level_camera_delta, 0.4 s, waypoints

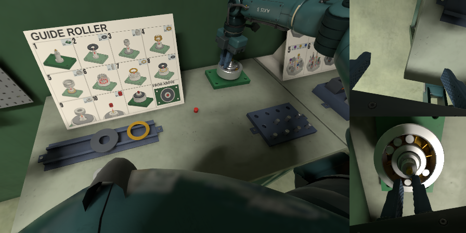R 201 385 580, 0 100 0, 48 0 -88, 15. L -416 321 79, 0 100 0, 96 0 29, 110. Base. Head -17 52. Camera 466, 0 78 62, 100 0 0

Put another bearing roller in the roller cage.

R500495500500500500509 B500500500
